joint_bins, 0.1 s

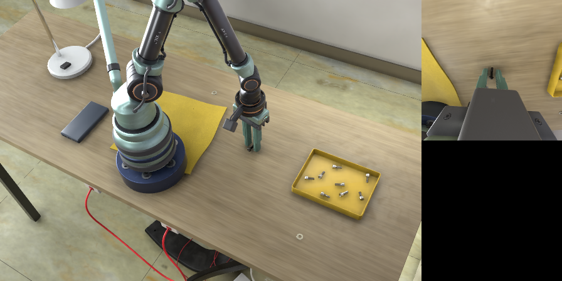R joints 6 20 143 18 -39, 258 -27 15, -1 0 -100, 55 -83 -1, 18. Camera 76 -762 980, 7 63 -78, 97 -24 -11

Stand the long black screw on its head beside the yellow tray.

128 128 128 127 128 58
